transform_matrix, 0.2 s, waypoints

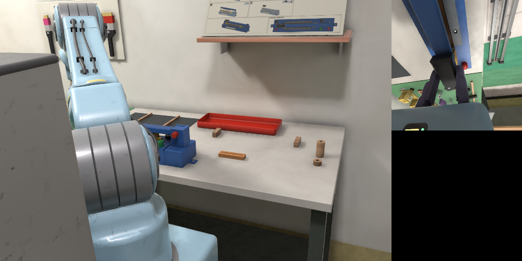R 532 492 118, 1 0 -100, -100 -1 -1, 32. Base. Camera -285 -308 454, 84 42 -35, 43 -90 -5
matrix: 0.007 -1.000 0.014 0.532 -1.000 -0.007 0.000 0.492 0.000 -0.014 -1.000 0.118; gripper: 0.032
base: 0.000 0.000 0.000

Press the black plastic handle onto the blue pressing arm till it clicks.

matrix: -0.002 -1.000 0.006 0.532 -1.000 0.002 -0.002 0.492 0.002 -0.006 -1.000 0.114; gripper: 0.025
